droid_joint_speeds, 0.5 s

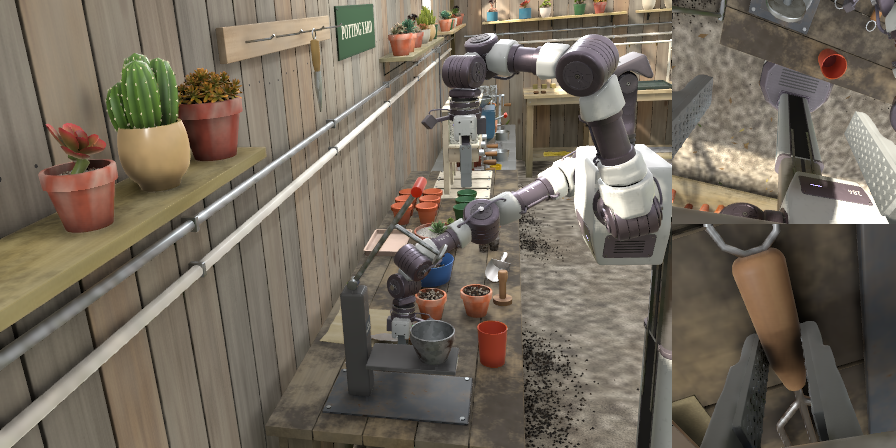R joints 74 -19 -125 18 -57 25 -35, 609 56 856, 5 13 -99, 9 99 14, 25. L joints 165 12 -146 86 -84 72 128, 431 211 1433, 0 0 -100, 0 -100 0, 104. Torso joints 831. Camera 456 1628 1807, 18 -93 -32, -98 -17 -8

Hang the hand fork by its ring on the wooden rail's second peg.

[0.01, 0.02, 0.04, 0.03, -0.01, -0.04, -0.01, 1.00, 0.01, -0.01, -0.02, 0.00, 0.01, 0.01, -0.01, 0.00, 0.066]
